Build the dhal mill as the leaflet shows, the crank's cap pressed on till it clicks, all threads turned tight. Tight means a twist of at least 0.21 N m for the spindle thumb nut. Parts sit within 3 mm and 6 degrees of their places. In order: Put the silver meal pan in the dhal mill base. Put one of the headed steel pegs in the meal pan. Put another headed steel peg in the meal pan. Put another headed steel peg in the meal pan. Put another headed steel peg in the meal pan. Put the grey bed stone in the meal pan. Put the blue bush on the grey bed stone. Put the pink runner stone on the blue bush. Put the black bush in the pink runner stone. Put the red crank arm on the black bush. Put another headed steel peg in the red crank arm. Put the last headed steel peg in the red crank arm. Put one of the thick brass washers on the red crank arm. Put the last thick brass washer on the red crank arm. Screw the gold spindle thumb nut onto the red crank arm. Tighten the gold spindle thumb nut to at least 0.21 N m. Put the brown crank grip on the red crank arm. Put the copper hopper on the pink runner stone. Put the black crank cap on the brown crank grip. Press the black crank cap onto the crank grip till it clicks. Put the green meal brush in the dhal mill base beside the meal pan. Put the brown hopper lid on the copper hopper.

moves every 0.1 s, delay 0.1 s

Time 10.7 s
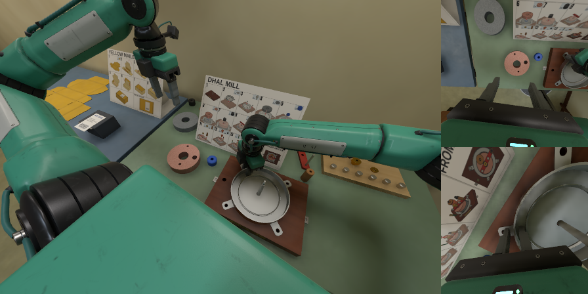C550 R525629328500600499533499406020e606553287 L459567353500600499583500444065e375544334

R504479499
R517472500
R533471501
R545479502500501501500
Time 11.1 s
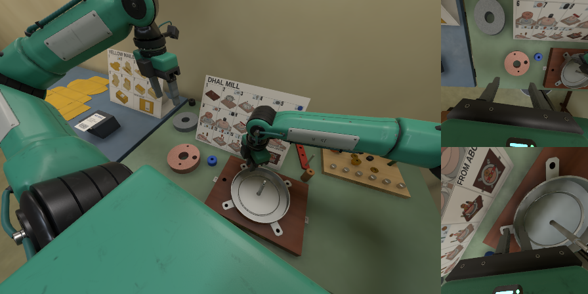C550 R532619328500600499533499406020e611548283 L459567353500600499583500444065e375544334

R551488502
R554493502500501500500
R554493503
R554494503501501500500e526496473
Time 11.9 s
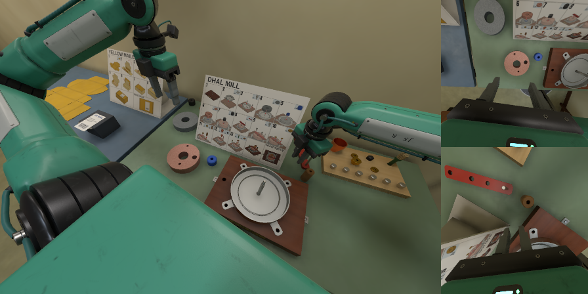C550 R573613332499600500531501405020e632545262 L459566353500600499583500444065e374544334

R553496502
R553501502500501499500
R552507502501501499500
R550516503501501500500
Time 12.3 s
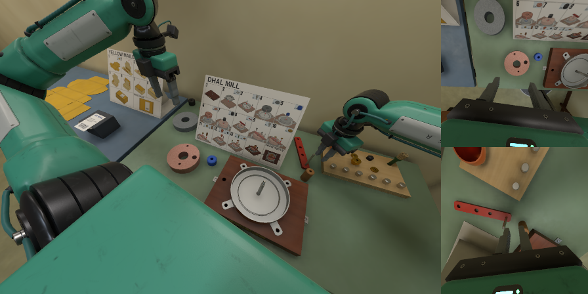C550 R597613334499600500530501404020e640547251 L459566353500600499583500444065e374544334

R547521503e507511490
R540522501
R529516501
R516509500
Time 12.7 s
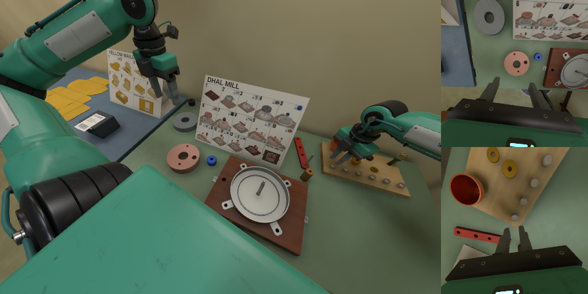C550 R614622335499600501529501404020e643552247 L459567353500600499583500444065e374545334

hold
R500499499
hold
R500499498500501500512
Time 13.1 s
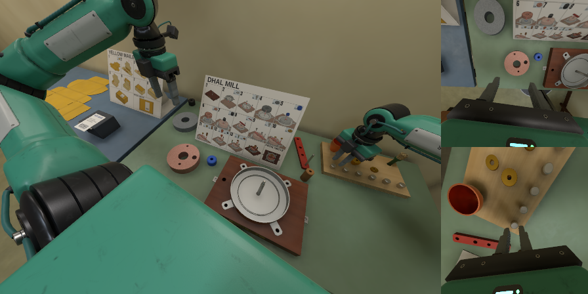C550 R615622335499600501529501404020e643552246 L459567353500600499583500444065e374545334

hold
hold
R500499499
R500501499
R500508499
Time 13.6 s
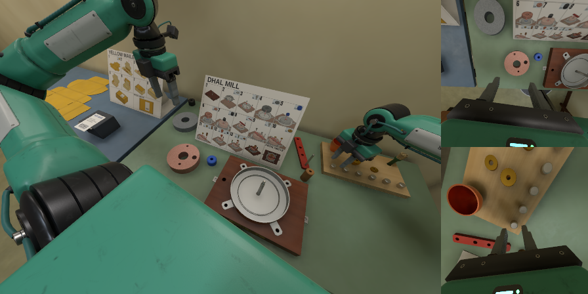C550 R615623335499600501528501404032e643552246 L459567353500600499583500444065e374544334

R501517499
R501521499
R500519499
R500511499
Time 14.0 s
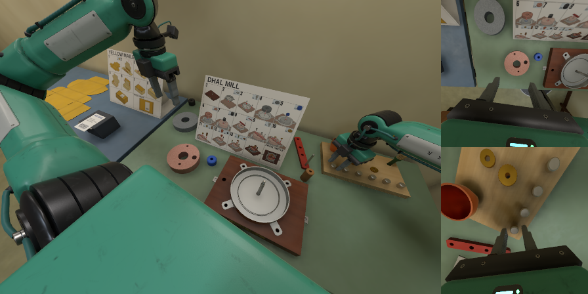C550 R615630335499600501528501404032e643556247 L459567353499600499583500444065e374544334

hold
hold
hold
R500499499501500500468
hold
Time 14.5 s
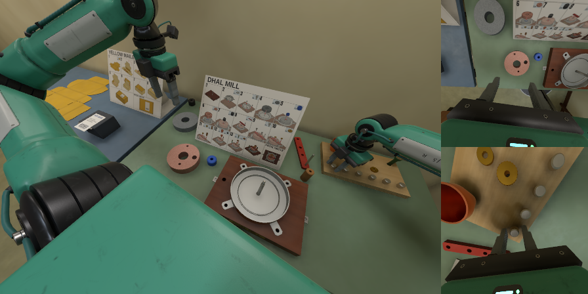C550 R615631335499600501528501404032e643557247 L459567353500600499583500444065e374545334

hold
hold
R500494498
R500486498
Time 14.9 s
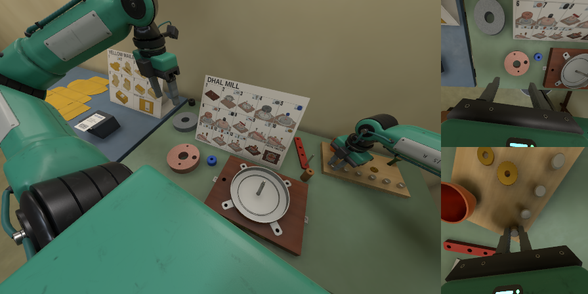C550 R615631335499600501528502404019e643557247 L459567353500600499583500444065e374545334

R496477495500497500500
R488473489500492500500
R477473480500486500500
R466479471499479500500
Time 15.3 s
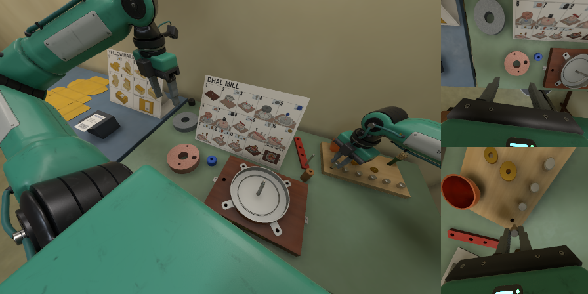C550 R610621331499600502538502408019e644552244 L459567353499600499583500444065e374545334

R460484465499475500500e504488489
R457487463500473500500
R456488464500473501500
R456490463499473501500
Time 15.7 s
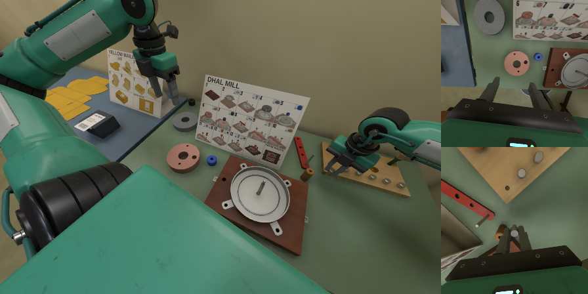C550 R593615317499600501569501428019e646547240 L459566353500600499583500444065e374544334

R456493463499472500500
R456495463500472500500e497495505
R455496463500472500500e496494508
R455497463500473500500e494495512
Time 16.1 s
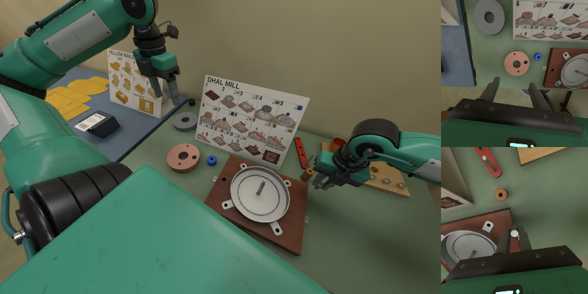C550 R575613302500600501592501461019e645546241 L459567353499600499583500444065e374544334

R455498463499472501500e492498516
R456498463499472501500
R456501464500473500500
R456506464500473500500
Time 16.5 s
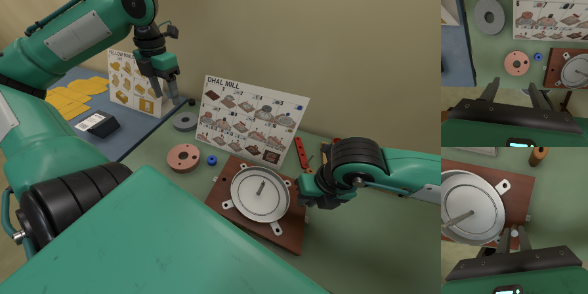C550 R559613289499600500600501495019e642544246 L459567353499600499583500444065e374544334

R461511468500476500500
R469514474500481501500e482507527
R481512483500488501500
R492506491
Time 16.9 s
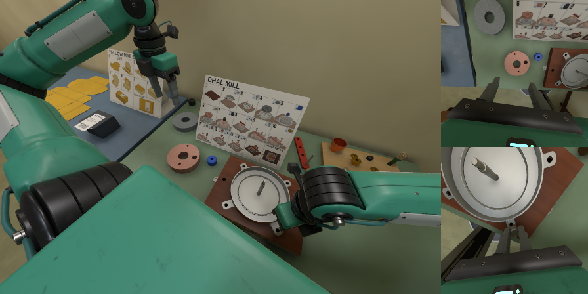C550 R544617277499600501597500526019e635546259 L459567353499600499583500444065e375544334

R498501497500499500500
hold
hold
R500506499
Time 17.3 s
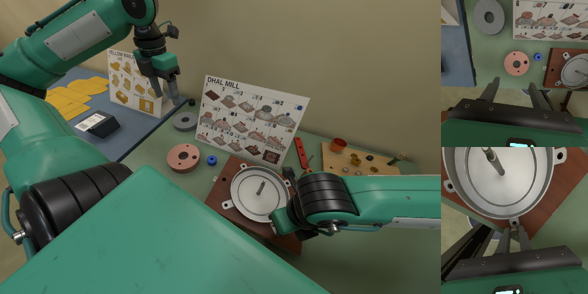C550 R543618276499600501596500528019e633547261 L459567353499600499583500444065e375544334

R501512498
R501512498
R500510499
R500509499
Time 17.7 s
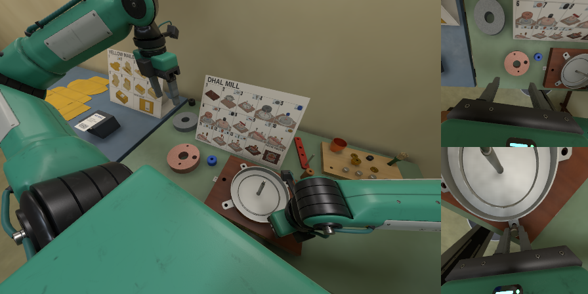C550 R543623276499600500596500528019e634550262 L459567353499600499583500444065e375544334

R500510499
R500511499
R500511499
hold
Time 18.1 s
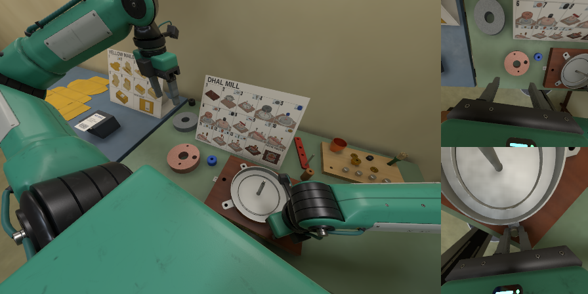C550 R543627276500600500596500528019e633553263 L459567353499600499583500444065e375544334

hold
R500500499
hold
R500500499500500500513
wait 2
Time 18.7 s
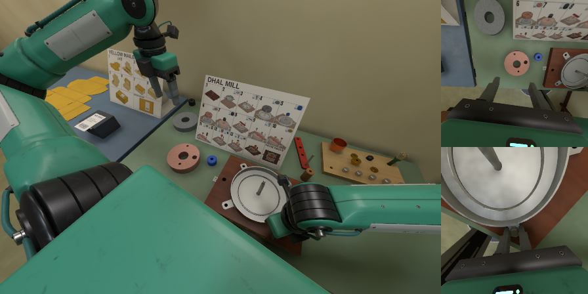C550 R543628276500600500596500528030e633555263 L459567353500600499583500444065e375544334

hold
R501497498
R501488498
R502478500500501500500
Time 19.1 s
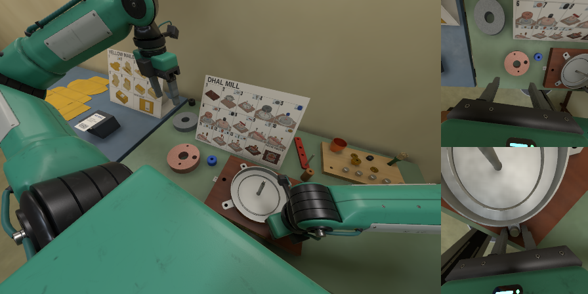C550 R543628275500600500596500528032e633555263 L459567353499600499583500444065e375544334

R511473507500506500500
R523475514500511500500
R533482520500515500500
R537490522500517500500e519492468
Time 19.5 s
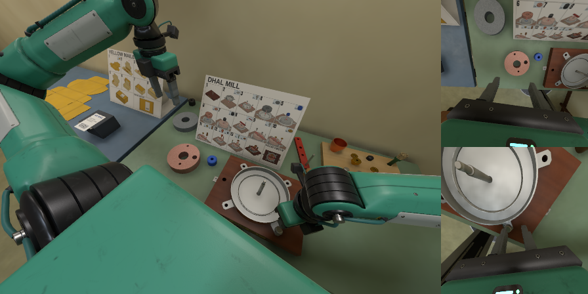C550 R549618280500600500598500518032e637548257 L459567353500600499583500444065e375544334

R539494524500519500500
R539494525501519500500
R539495525501519500500
R539496524500518500500
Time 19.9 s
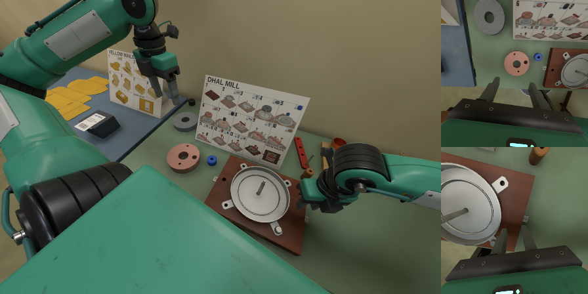C550 R565615291499600501600501491032e644546244 L459566353500600499583500444065e374544334

R539497524500519500500
R538497524500518500500e505498487
R539499524501519499500
R539500524501519499500
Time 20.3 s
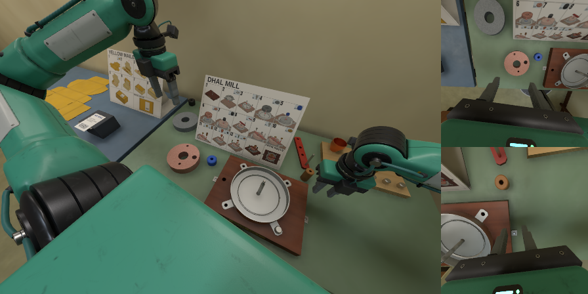C550 R583614303499600501593501462032e647546236 L459567353500600499583500444065e374544334

R539502523500519500500
R539503524500518500500
R538504524500518500500
R538505524501518499500e499501503
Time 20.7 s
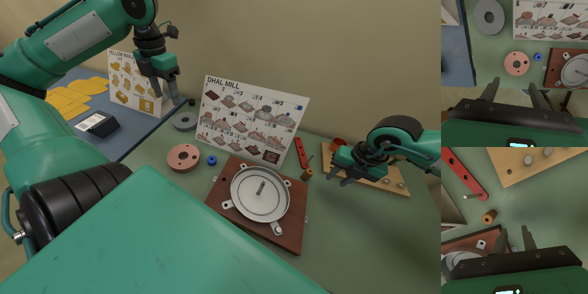C550 R597615312499600500581501441032e648548234 L459567353500600499583500444065e374544334

R539507524501518499500
R538508524501518499500
R538509524500519500500
R538510524500518500500
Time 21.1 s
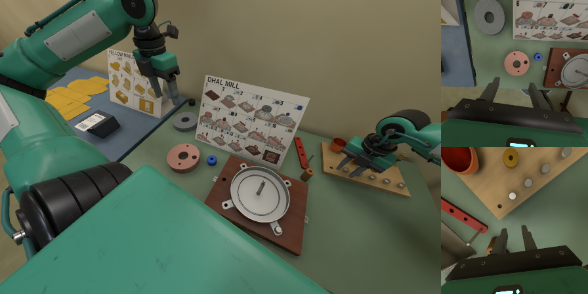C550 R613618322499600501563501422032e648549236 L459567353500600499583500444065e374544334

R532509520501515500500
R525508515501512499500
R514504508501507499500
hold
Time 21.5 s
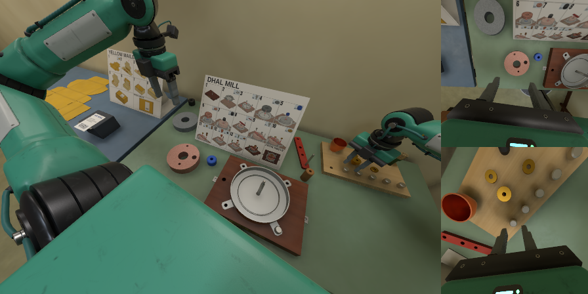C550 R626622331499600501545501411032e646553240 L459567353499600499583500444065e374544334

hold
hold
R500508499
R500517499
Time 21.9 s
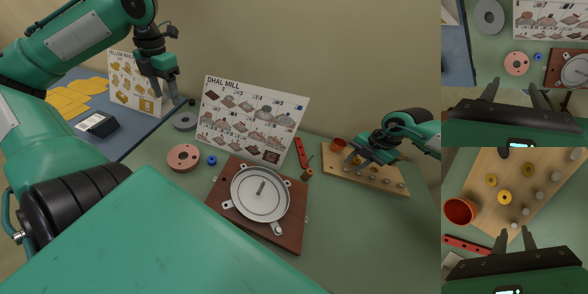C550 R626622331500600501545501411032e646553240 L459567353500600499583500444065e374544334

R500522499
R500519499
R500511499
hold
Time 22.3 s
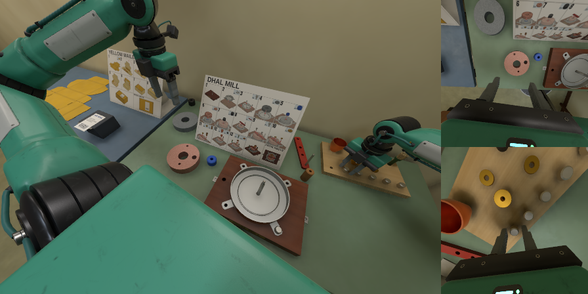C550 R626631331500600501545501411032e646557241 L459567353499600499583500444065e374544334

hold
hold
R500499499500500500469
hold
hold
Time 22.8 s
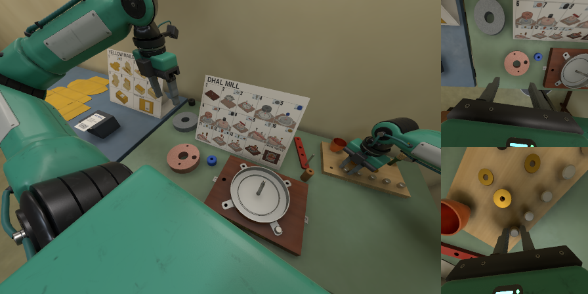C550 R626631331500600501545501411019e646557241 L459567353499600499583500444065e374544334

hold
R500495498
R500487498e500491499
R496478498
R488471496
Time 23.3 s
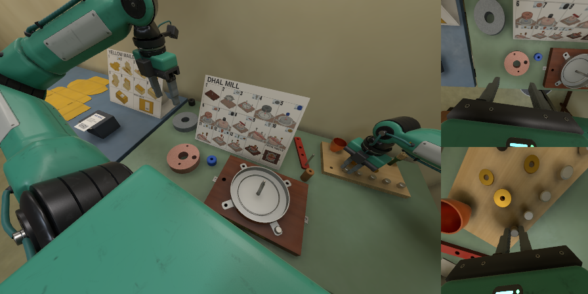C550 R626629331500600501545501411019e646556241 L459567353499600499583500444065e374544334

R475472493
R461477489
R452483487
R448485486
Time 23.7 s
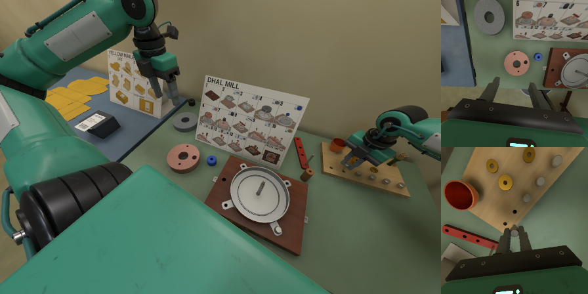C550 R614618328500600501545501411019e646549241 L459567353499600499583500444065e374545334

R448487487
R448490487e493491513
R448494486e492492515
R448498486e490494518
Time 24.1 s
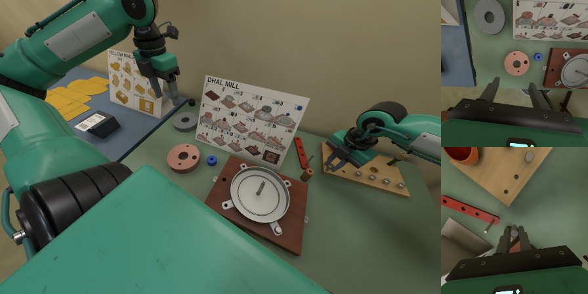C550 R592614323500600501545501411019e643546246 L459567353499600499583500444065e374544334

R448503486
R448508486
R454510488
R462510490
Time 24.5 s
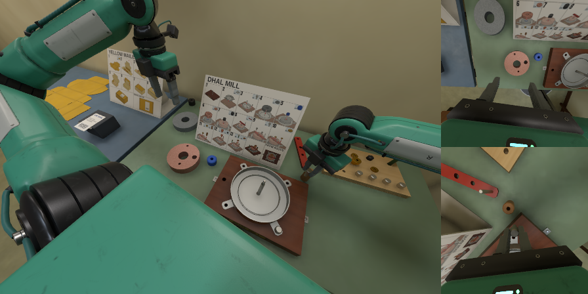C550 R573615318500600501545501411019e639545253 L459566353499600499583500444065e374544334

R475507492
R488503495
hold
hold
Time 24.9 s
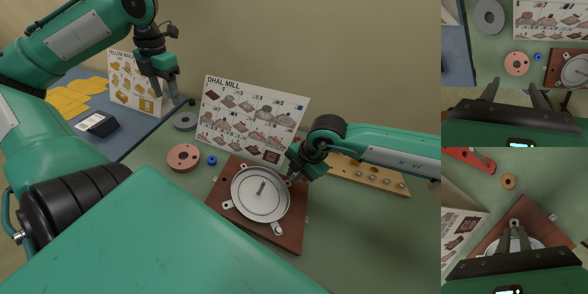C550 R562618315500600501545501411019e635546259 L459566353500600499583500444065e375544334

hold
hold
R501505499
R501511499
R501513499
